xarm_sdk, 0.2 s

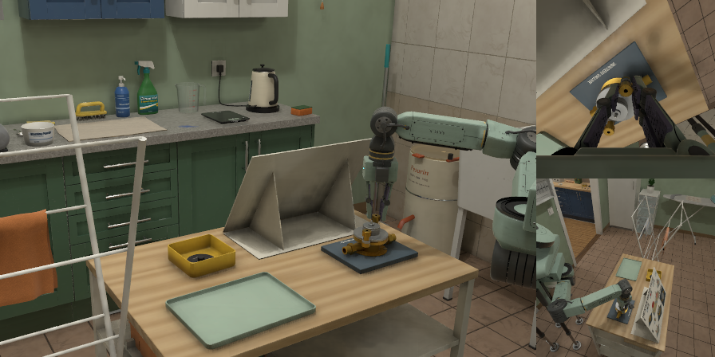R 630 -244 103, 0 -1 -100, -87 -49 0, 21. Base. Camera 95 1178 681, 50 -81 -31, -85 -53 3
arm.set_servo_cartesian([629.9, -243.7, 103.0, -180.0, -0.5, -60.4])
arm.set_gripper_position(150)
base.move(0.0, 0.0, 0.0)

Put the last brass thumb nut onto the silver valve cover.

arm.set_servo_cartesian([629.8, -242.3, 103.0, -180.1, 0.1, -88.9])
arm.set_gripper_position(121)
